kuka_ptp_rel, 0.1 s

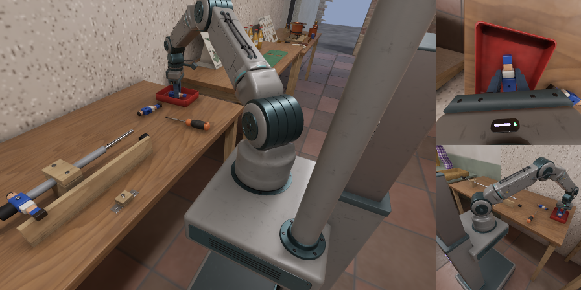R joints 39 57 8 66 -8 58 -51, 599 -373 26, 1 0 -100, -35 94 0, 29. Torso joints 493. Base. Camera -30 470 490, 35 -73 -59, -89 -45 3

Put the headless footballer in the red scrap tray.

PTP_REL {A1 0.02, A2 0.25, A3 -0.01, A4 -0.06, A5 -0.02, A6 -0.18, A7 -0.03}
GRIP(20.1)
